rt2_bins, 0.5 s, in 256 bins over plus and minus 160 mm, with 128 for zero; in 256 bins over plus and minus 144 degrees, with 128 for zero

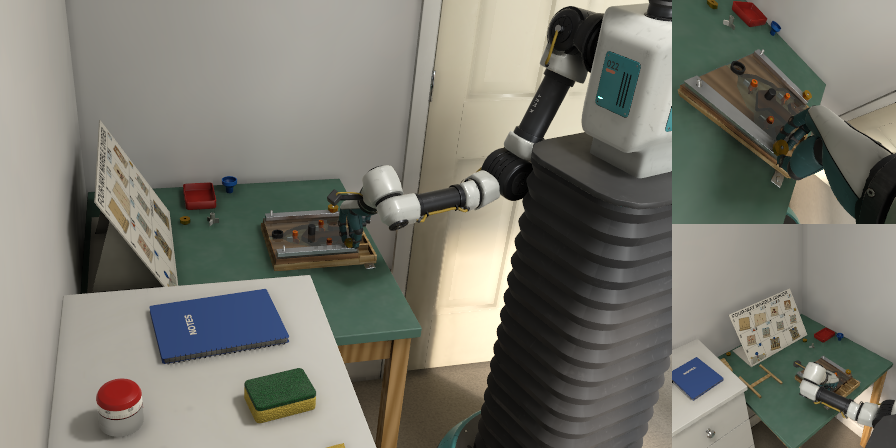R 428 -352 60, 0 0 -100, -12 -99 0, 13, tips 8 32 123, 22 63 125, 1 58 123, -10 43 55, -22 41 51. Base. Camera 1251 978 978, -44 -75 -49, -88 48 6

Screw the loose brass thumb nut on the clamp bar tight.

0 127 127 128 128 128 123 255 129 128 128 128 127 128 128 128 128 128 128 128 128 128 128 128 128 128
